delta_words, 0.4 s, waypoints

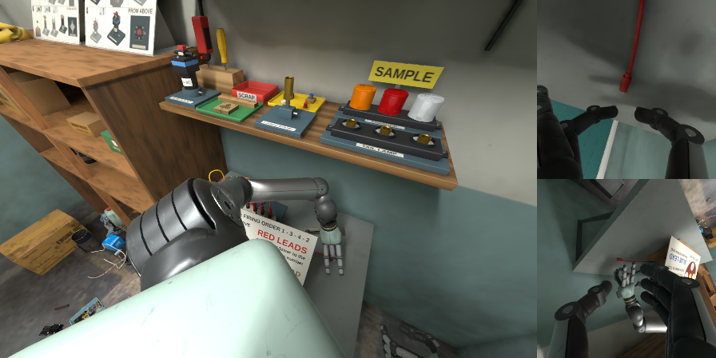R 320 618 84, -28 67 69, -95 -8 -30, 40, tips 0 -30 145, 23 28 147, 0 28 147, -23 28 147. L 268 757 374, 30 93 -22, 25 15 96, 20, tips 0 20 129, 23 -103 129, 0 -19 131, -23 -103 129. Base. Head 61 43. Camera 810, 0 68 73, 100 0 0

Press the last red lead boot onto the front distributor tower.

R right 0 tipaway 0 close 1t500500500i500500500m500501500r500500500 L left 8 down 39 near 8 tipaway 4 cw 10 tipleft 1 close 1t500501500i500500500m500499500r500501501 B500500500 E499500
